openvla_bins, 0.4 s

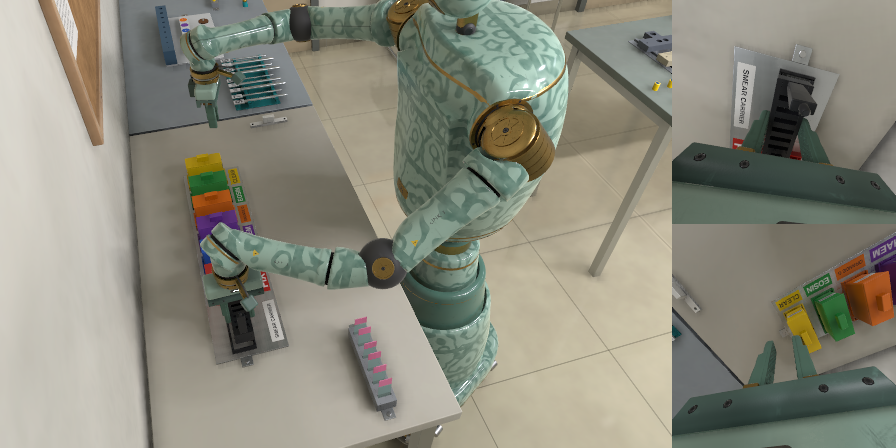R -317 -271 1476, 0 70 71, 4 71 -70, 24. L -203 188 1196, 0 70 71, -95 21 -21, 40. Base. Camera 1039, 0 -70 -71

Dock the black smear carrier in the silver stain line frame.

128 128 128 128 128 128 56 124 134 134 128 129 129 81 128 128 128
